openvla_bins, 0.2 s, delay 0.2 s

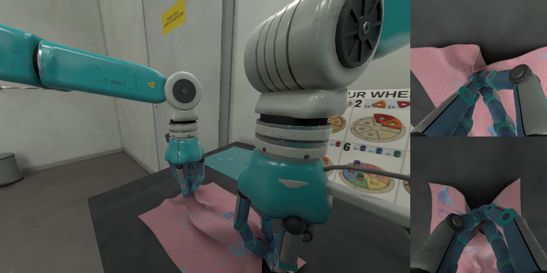R 80 136 166, 1 97 25, -98 -4 18, 0, tips 0 -2 124, 7 0 124, 0 11 123, -12 0 119. L -42 122 318, 2 98 22, 18 -22 96, 2, tips 0 9 117, 1 0 126, 0 -7 128, -6 0 122. Base. Camera 241, 0 -96 -27

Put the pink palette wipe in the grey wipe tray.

128 128 128 128 128 128 0 128 128 128 128 128 128 128 128 128 128 128 128 127 132 128 128 128 128 0 128 144 134 158 128 144 128 99 144 100 128 142 128 128 128
